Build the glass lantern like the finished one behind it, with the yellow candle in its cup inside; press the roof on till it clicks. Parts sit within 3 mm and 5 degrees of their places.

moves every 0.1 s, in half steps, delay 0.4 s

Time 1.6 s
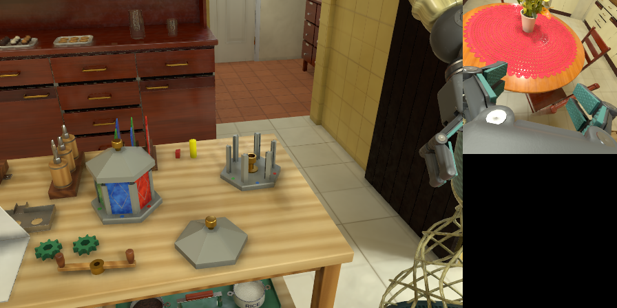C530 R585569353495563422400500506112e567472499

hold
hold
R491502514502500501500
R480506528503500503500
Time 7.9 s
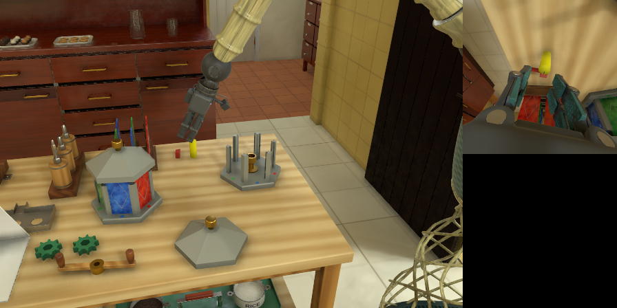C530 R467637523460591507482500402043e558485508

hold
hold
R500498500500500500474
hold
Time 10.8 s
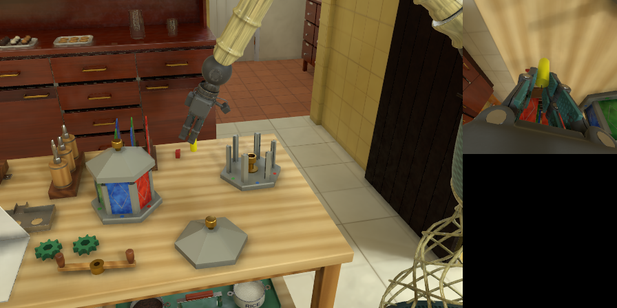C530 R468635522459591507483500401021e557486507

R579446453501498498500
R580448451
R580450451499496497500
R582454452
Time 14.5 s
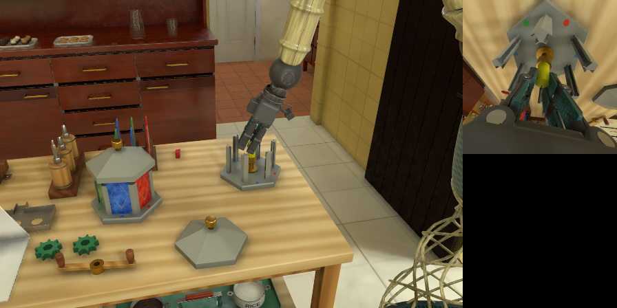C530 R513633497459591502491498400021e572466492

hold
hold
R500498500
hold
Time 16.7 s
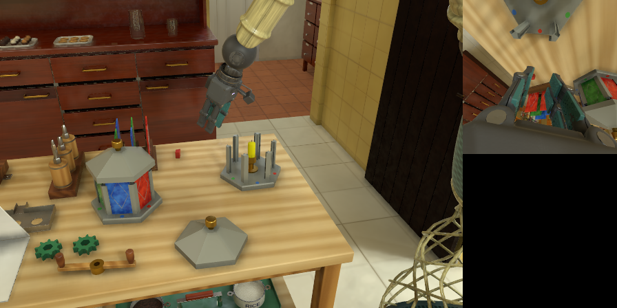C530 R484617502466592522444499417033e572470462

Re499490530
R500500500500502500500e499492530
Re501492531
Re500494533
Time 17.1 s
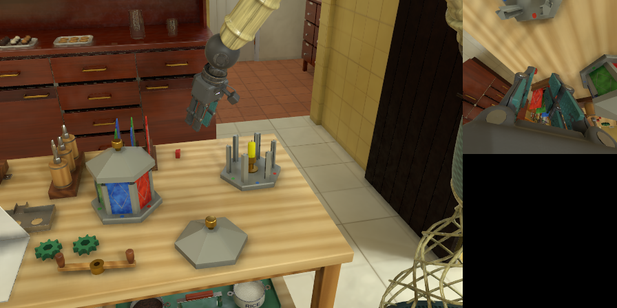C530 R477616503468591525437499423030e569473461

R500500500e500494533
R490500502500502500500e495498531
R462496507502516501500e482518511
R431494510502530501497e466538493
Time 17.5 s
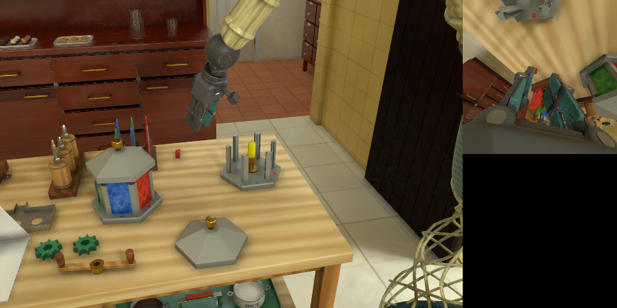C530 R477616502468591525436499423030e569471467

R416492510500536500500e458550485
R414492511500536500500e455556483
R413492513502536501500e451564486
R408492513502534501500
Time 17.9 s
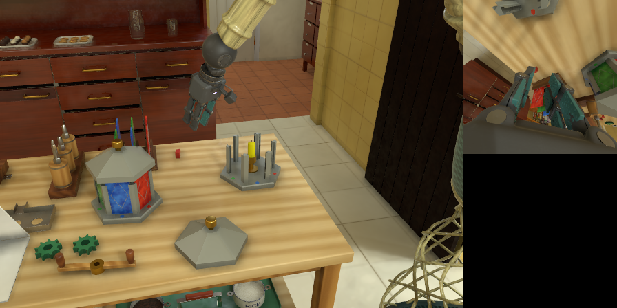C530 R474616503469591527433499426030e567472473

R409498511502534501500
R421506510501536503497
R446514506501534503500
R470516504502528501500
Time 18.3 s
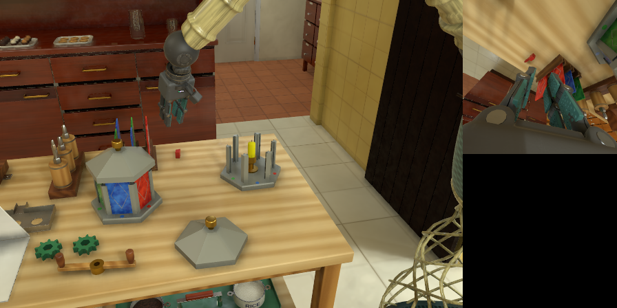C530 R455614506479591534415500447027e558484471

R488518503502516501500
R497518501501508503500
R500512500501502503500
hold
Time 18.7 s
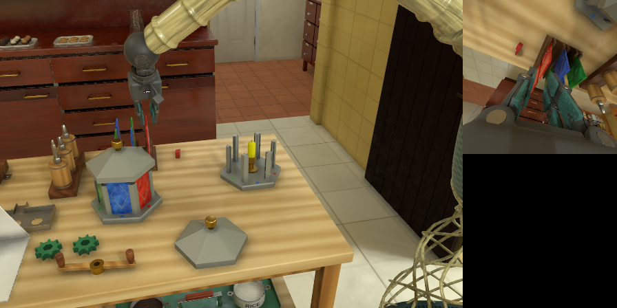C530 R439615508489591539404500472024e547501470

hold
hold
hold
R504508502
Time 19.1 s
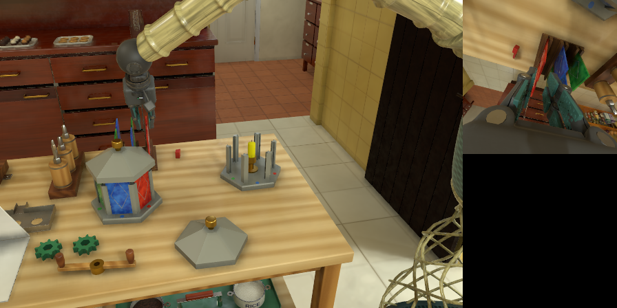C530 R437619509492591541402500480024e544506469

R505520503
R505536503
R504542502
R502534501
R501520498
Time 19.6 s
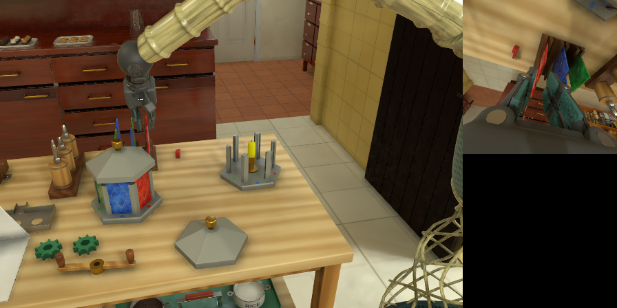C530 R437620509491591541402500479024e544507469

R501508498
hold
R500498500500500500476
hold
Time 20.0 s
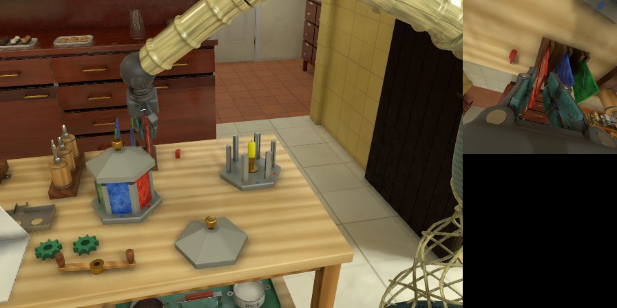C530 R438628510491591541402500479024e543510469

hold
hold
hold
hold
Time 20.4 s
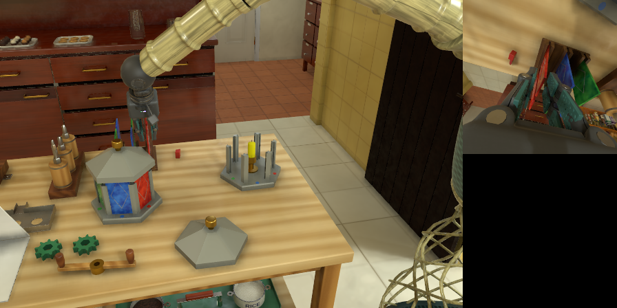C530 R438629509491591541402500479023e542511468

R500488500
R500472500
R501450498
R503432499e515462507
R500412500e523452508
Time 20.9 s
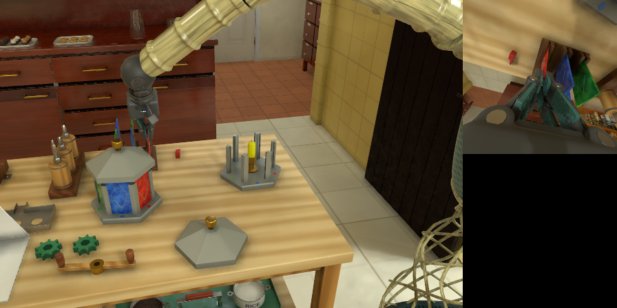C530 R438628509491591541402500479004e542511468

R502402501500502500500e525450507
R510404498500508500500
R524414496498514499500
R556438493498518499500
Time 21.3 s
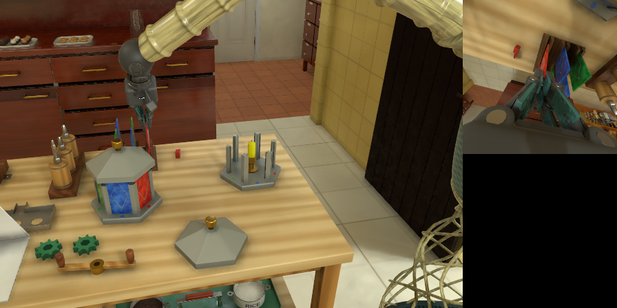C530 R438617509491591541402500479004e545505469

R584460490498520499500
R600476489498520499500
R602482490496520498500e554434479
R602488490496520498500e555432501
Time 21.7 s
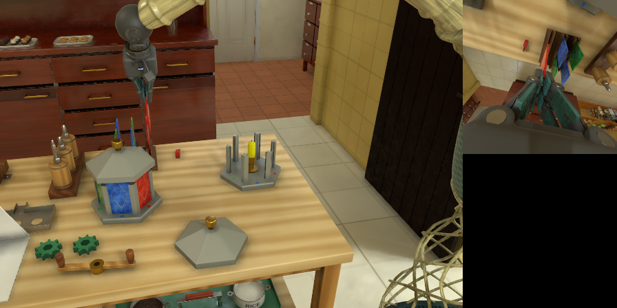C530 R442598509494591540401499486004e551494469

R604488491496522498500e556436502
R604486489496522498500e557440506
R604486484496522498500e557442511
R603490486498520499500e557448500
